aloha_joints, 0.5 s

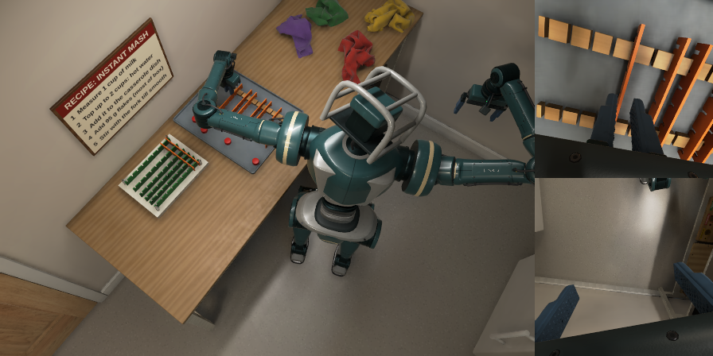R joints 7 115 17 117 124 -98 32, 313 -365 1161, 0 0 -100, 0 100 0, 110. L joints 30 84 -41 82 -94 79 -23, 378 577 879, 0 0 -100, -32 -95 0, 17. Torso joints 401. Base. Camera -610 72 2379, 38 14 -91, 27 -96 -3
[0.531, 1.467, -0.711, 1.430, -1.633, 1.383, -0.401, 0.15, 0.114, 2.015, 0.301, 2.041, 2.160, -1.711, 0.556, 1.00, 0.401, 0.000, 0.000, 0.000]

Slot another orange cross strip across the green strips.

[0.540, 1.422, -0.715, 1.406, -1.670, 1.378, -0.428, 0.15, 0.113, 2.015, 0.301, 2.041, 2.160, -1.711, 0.556, 1.00, 0.401, 0.000, 0.000, 0.000]
